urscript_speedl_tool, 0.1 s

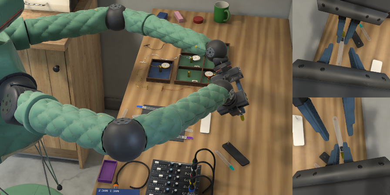R 350 1194 1404, 47 77 43, 86 -50 -4, 12. L 343 1177 1443, 37 68 -63, -86 52 5, 45. Camera 1353, 0 63 78, 100 0 0

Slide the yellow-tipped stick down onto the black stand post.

speedl(in_tool([-0.103, -0.030, 0.009, 0.60, -0.07, -0.34]), a=5) # right
rq_move(255) # right
speedl(in_tool([0.037, 0.037, -0.034, -0.11, 0.03, -0.34]), a=5) # left
rq_move(130) # left
